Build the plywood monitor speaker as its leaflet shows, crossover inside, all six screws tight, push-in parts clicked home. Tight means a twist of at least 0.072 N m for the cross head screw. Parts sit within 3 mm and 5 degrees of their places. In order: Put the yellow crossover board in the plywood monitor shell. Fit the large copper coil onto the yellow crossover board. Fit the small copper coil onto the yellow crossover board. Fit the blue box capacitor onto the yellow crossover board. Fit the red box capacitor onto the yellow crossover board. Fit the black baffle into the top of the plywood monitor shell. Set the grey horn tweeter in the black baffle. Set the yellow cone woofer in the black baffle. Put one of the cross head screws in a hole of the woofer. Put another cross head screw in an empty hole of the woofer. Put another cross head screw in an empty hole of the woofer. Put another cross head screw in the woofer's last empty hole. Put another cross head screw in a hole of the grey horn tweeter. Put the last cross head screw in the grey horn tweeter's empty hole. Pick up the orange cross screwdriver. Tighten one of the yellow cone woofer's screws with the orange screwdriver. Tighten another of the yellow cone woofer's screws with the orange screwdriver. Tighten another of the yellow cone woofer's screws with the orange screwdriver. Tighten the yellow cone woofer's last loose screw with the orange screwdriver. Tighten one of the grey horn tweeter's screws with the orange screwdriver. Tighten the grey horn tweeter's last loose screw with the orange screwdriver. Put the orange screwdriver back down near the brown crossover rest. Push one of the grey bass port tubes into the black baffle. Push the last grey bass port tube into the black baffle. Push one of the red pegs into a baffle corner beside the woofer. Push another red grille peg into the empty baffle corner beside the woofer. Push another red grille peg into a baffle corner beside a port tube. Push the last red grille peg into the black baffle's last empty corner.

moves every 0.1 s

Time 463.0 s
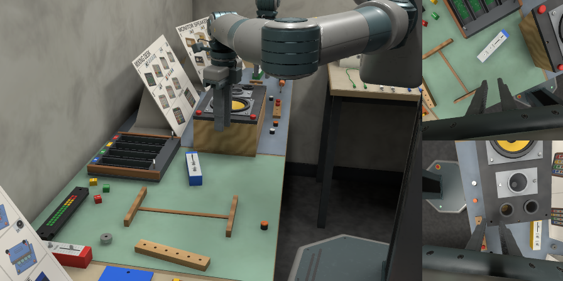C525 R552626666497600497408499540032e593541741 L513623539500600500548500588026e543549460

R549522558502481498500
R545532553502483498500e560518530
R536544543502487499500
R526550530502490499500
R516547517
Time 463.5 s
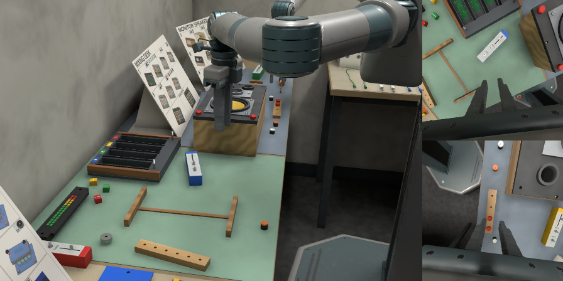C525 R568641687499600499401500517032e616550754 L514623540500600500548500588026e542548460

R508537508501497500500
R503522503
hold
R501502500
hold
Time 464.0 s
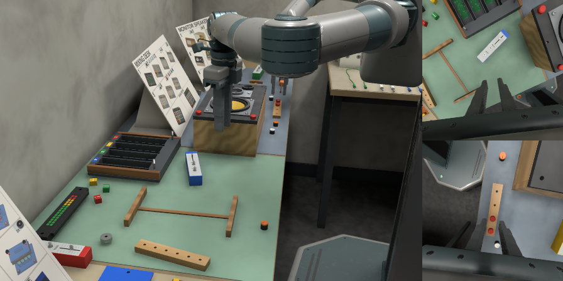C525 R570651689500600500401500515032e617555755 L513623540500600500548500588026e542548460

hold
hold
hold
R500499499
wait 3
R501508501
